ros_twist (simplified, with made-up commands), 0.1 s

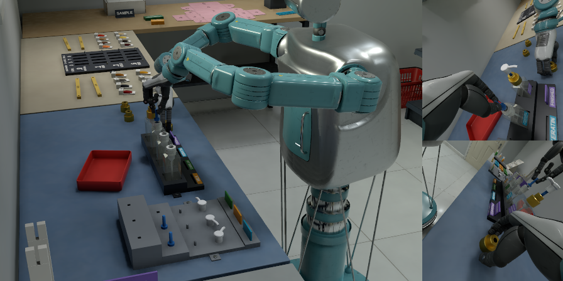R 476 -337 19, 0 0 -100, 34 94 0, 46, tips 15 17 124, 24 77 125, 7 77 125. L 555 -125 173, 4 -4 -100, -76 64 -6, 0, tips 15 -37 124, 16 -56 126, 6 -44 67. Base. Camera 861 1461 839, -26 -86 -43, -96 29 0

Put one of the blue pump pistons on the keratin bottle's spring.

right_twist: {linear: {x: 0.000, y: 0.000, z: 0.000}, angular: {x: 0.00, y: 0.00, z: 0.00}}
right_gripper: {position: 0.044}
right_thumb: {thumb_x: 0.001, thumb_y: 0.012, thumb_z: 0.000}
right_index: {index_x: 0.000, index_y: -0.014, index_z: 0.000}
right_middle: {middle_x: 0.000, middle_y: -0.016, middle_z: 0.000}
left_twist: {linear: {x: 0.000, y: 0.000, z: 0.000}, angular: {x: 0.00, y: 0.00, z: 0.00}}
left_gripper: {position: 0.000}
left_thumb: {thumb_x: 0.002, thumb_y: 0.016, thumb_z: 0.004}
left_index: {index_x: 0.000, index_y: 0.000, index_z: 0.000}
left_middle: {middle_x: 0.000, middle_y: -0.001, middle_z: -0.013}
cmd_vel: {linear: {x: 0.000, y: 0.000}, angular: {z: 0.00}}
